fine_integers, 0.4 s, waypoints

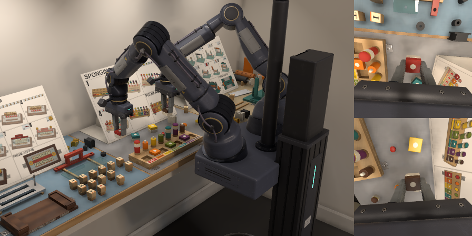R 464 12 88, 0 0 -100, 100 -10 0, 31. L 454 296 85, 0 0 -100, 100 0 0, 31. Base. Camera -777 1362 840, 61 -69 -40, -75 -66 1
46417,1216,8846,-23247,-21089,-14,3089,45352,29604,8463,22187,22219,-13,3087,0,0,0

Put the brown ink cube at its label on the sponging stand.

38931,2104,12588,-23243,-21091,41,0,37726,29796,12666,22195,22227,26,97,10,-35,-3
